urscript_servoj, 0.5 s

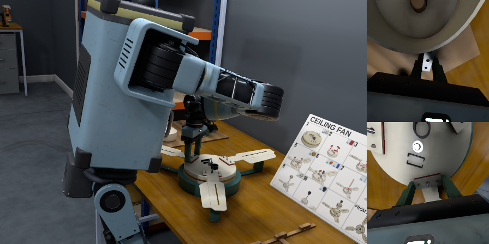R joints 83 2 -110 108 -114 77 -18, 241 48 88, 0 -1 -100, -76 -65 0, 64. L joints 69 55 -89 78 77 -62 -104, 450 414 20, 0 -1 -100, 77 -64 1, 23. Torso joints 506. Base. Camera -259 -1112 668, 34 88 -34, 94 -34 6
servoj([1.4410, 0.0338, -1.9244, 1.8918, -1.9875, 1.3487, -0.3115]) # right
rq_move(107) # right
servoj([1.1989, 0.9677, -1.5505, 1.3700, 1.3435, -1.0825, -1.8162]) # left
rq_move(202) # left
set_torso([0.506])
set_base([0.000, 0.000, 0.0000])

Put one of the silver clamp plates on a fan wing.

servoj([1.4390, 0.0398, -1.9254, 1.8958, -1.9945, 1.3405, -0.3119]) # right
rq_move(82) # right
rq_move(230) # left
